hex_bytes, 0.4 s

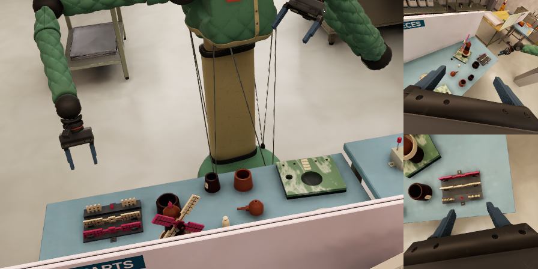R -509 1055 1233, 11 92 -38, -97 2 -25, 71. L 227 672 1366, -62 57 -54, -72 -13 68, 110. Base. Camera 1269, -5 61 79, 100 8 0

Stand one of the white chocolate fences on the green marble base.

7A2854C6F7887D68C55AC7FF7FA801800800800000800800800
